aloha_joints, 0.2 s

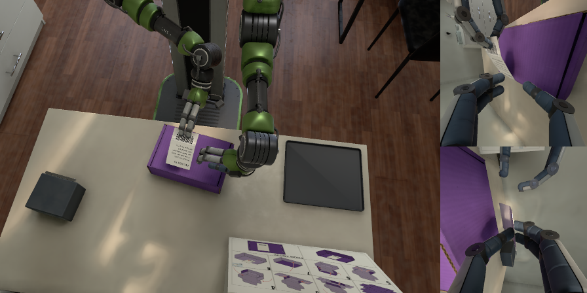R joints -59 -1 87 -39 -73 77, 475 61 153, 97 -17 -17, 16 -3 99, 0, tips 0 -5 144, 12 6 146, -12 6 146. L joints 4 19 77 9 -98 -105, 558 138 154, -15 -75 -65, 13 63 -76, 30, tips 0 24 146, 12 -23 147, -12 -23 146. Torso joints 757. Base. Camera 879 194 1034, -39 -3 -92, -12 99 2
[0.076, 0.332, 1.339, 0.164, -1.711, -1.828, 0.24, 0.000, 0.024, 0.146, 0.012, -0.023, 0.147, -0.012, -0.023, 0.146, -1.035, -0.023, 1.520, -0.685, -1.275, 1.338, 0.00, 0.000, -0.005, 0.144, 0.012, 0.006, 0.146, -0.012, 0.006, 0.146, 0.757, 0.000, 0.000, 0.000]

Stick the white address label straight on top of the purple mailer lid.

[0.076, 0.332, 1.338, 0.164, -1.711, -1.828, 0.23, 0.000, 0.024, 0.146, 0.012, -0.023, 0.146, -0.012, -0.022, 0.146, -1.047, -0.014, 1.506, -0.686, -1.281, 1.349, 0.00, 0.000, 0.016, 0.132, 0.012, -0.013, 0.136, -0.012, -0.013, 0.136, 0.757, 0.000, 0.000, 0.000]
